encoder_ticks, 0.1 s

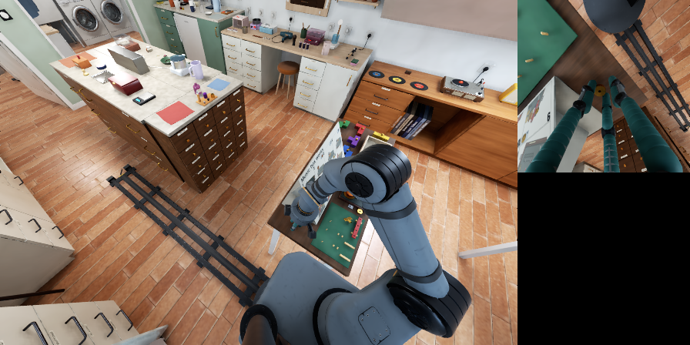R joints 31 -101 46 122 -2 12 -25, 302 217 34, 0 1 -100, -100 -1 0, 30. Torso joints 860. Base. Camera -1 211 823, 47 32 -82, 57 -82 0
2399,902,2573,3441,2030,2189,1761,30,860,0,0,2048

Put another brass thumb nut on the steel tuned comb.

2441,876,2516,3513,2037,2173,1729,26,860,0,0,2048
